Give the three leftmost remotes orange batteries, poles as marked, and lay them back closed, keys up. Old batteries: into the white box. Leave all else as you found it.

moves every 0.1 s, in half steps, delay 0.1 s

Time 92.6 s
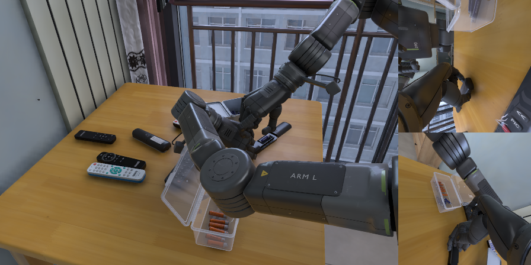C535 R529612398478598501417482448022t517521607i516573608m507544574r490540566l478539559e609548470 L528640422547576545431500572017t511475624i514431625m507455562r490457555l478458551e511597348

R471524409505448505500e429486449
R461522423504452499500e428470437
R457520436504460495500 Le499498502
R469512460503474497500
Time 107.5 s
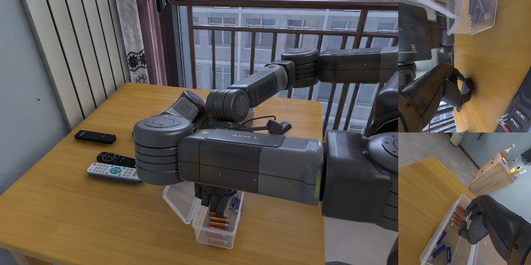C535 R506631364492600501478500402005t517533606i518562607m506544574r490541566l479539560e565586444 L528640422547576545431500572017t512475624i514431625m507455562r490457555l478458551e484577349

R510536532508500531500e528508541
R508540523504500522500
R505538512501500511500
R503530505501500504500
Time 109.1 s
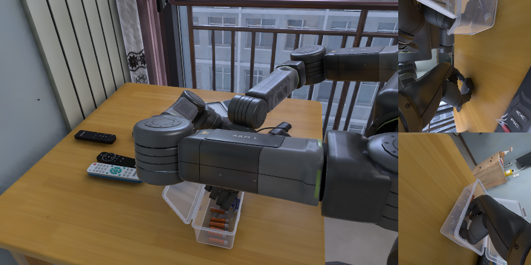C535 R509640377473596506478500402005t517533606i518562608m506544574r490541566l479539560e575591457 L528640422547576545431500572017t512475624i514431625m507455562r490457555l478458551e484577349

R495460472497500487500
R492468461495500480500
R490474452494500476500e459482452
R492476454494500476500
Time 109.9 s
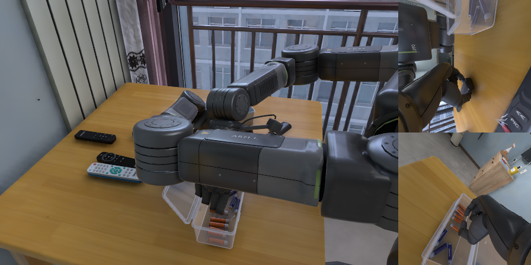C535 R506630366493600502478500402005t517533606i518562607m506544574r490541566l479540560e565585445 L528640422547576545431500572017t512475624i514431625m507455562r490457555l478458551e484577349

hold
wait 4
R503510511500500515500
R504524522498498529500
R506534524498498531500
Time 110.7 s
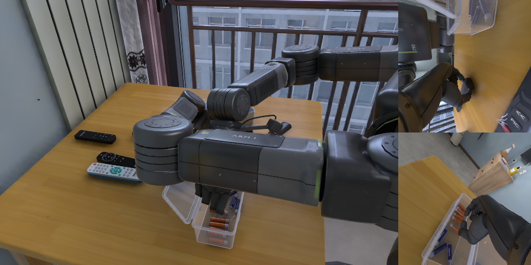C535 R506631366490599502478499402005t517533606i518562607m506544574r490541566l479540560e566585447 L528640422547576545431500572017t511475624i514431625m507455562r490457555l478458551e484577349

R505538518499498525500
R504538509500500515500
R503532505500500506500
R503520503
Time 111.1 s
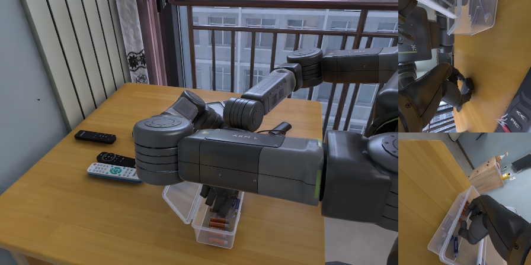C535 R506639370473596501480495402005t517533606i518562607m506544574r490541566l479540560e572591453 L528640422547576545431500572017t512475624i514431625m507455562r490457555l478458551e484577349

R504510507
R505504512l500499500
R506502514
R507504512 Lt508461483
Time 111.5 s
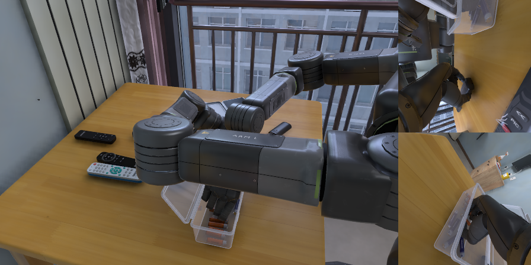C535 R507642371472596501480495402005t517533606i518562607m506544574r490541566l479539560e573593453 L528640422547576545431500572017t511475624i514431625m507455562r490457555l478458551e484577349

R505506512
R505508512
R505512512t501498501
Rt502497501
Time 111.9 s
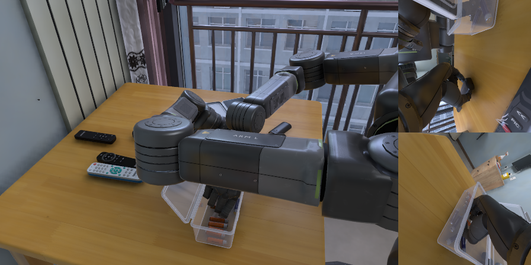C535 R507642373472596501480495402003t516535605i518562607m506544574r490541566l479539560e574593455 L528640422547576545431500572017t512475624i514431625m507455562r490457555l478458551e484577349

Rt502500501i500498500
Rt502502501i501495500
hold
Rt501502501i500495500
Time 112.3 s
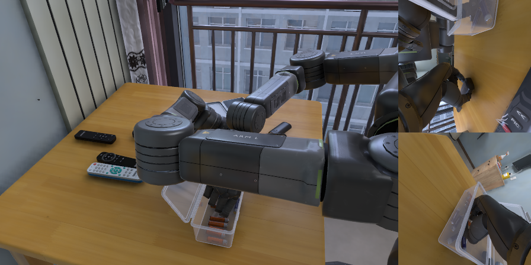C535 R508642374472596502480496402000t516536605i518560608m506544574r490541566l479539560e575593455 L528640422547576545431500572017t512475624i514431625m507455562r490457555l478458551e484577349

Ri500498500
Rt502499500i500498499
Rt502501499i501496498m501500497r500500497l501500498
Rl501500497
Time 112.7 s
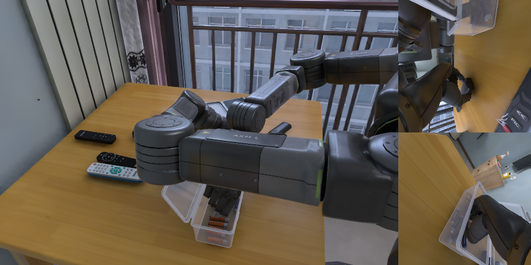C535 R508643374472596502480496402000t516537605i518558608m506544574r490541566l479539560e575594455 L528640422547576545431500572017t512475624i514431625m507455562r490457555l478458551e484577349

Rt502502499i501495498m500500497r500500497
Rm500500497r500500497l501500497
hold
Rm500500497r500500497l500500498
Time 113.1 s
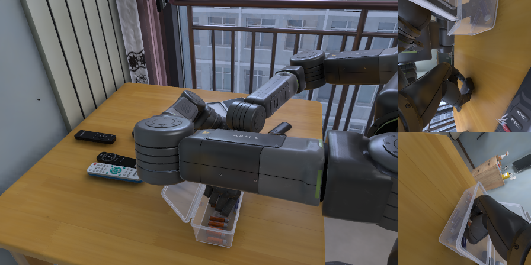C535 R508643374472596502480496402000t516537605i519557608m506544570r490540562l479539556e575594455 L528640422547576545431500572017t512475624i514431625m507455562r490457555l478458551e484577349

hold
Rm500500497r500501498l500501498
hold
hold
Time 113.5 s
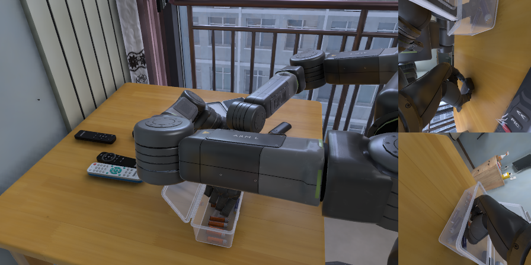C535 R508643374472596502480496402000t516537605i519557608m506544567r490541559l479539554e575594455 L528640422547576545431500572017t512475624i514431625m507455562r490457555l478458551e484577349

Rm500501498r499501499l500501499
hold
R501504504
R501496504
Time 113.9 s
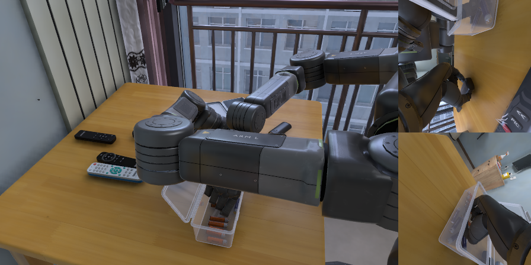C535 R508643374472596501480496402000t516537605i519557608m506545564r490542558l479540553e575594455 L528640422547576545431500572017t512475624i514431625m507455562r490457555l478458551e484577349

R501490502
R502484501
R502466499e498478506
R502448501t500504499r500501499
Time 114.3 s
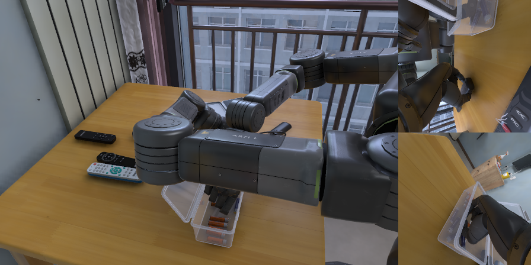C535 R507641374472596501480495402000t518537605i519555607m506545564r490542558l478541553e575592456 L528640422547576545431500572017t512475624i514431625m507455562r490457555l478458551e484577349

R502428501t500502500l500501499
R502422501t500498502i500501502m500499506r500499505l500499504
R502444501t500502502i500498502m500499510r500498509l501498507
R502476499t500503501l501498507
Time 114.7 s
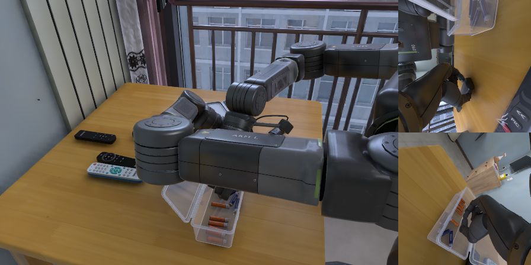C535 R507629375472596501480495402000t518539605i519553607m506544565r490542558l478541553e574586457 L528640422547576545431500572017t512475624i514431625m507455562r490457555l478458551e484577349

Rt500504501
Rt500502499i500497498r500500501l500500501
Rt500502498i500496497m500500498r500500498l500501498
Rt500502498m500500497r500500497l501500497 L502498501
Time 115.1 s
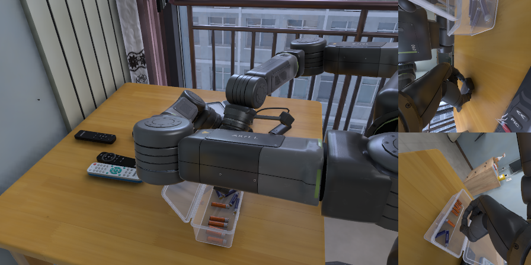C535 R507626374472596501480495402000t517541607i519552608m506544574r490540566l479539560e573584457 L528640422547576545431500572017t512475624i514431625m507455562r490457555l478458551e484577349

Rm500500497r500500497l501500497
Rm500500497r500500497l500501498
Rr500501498
Rm500500498r500501498l500501499
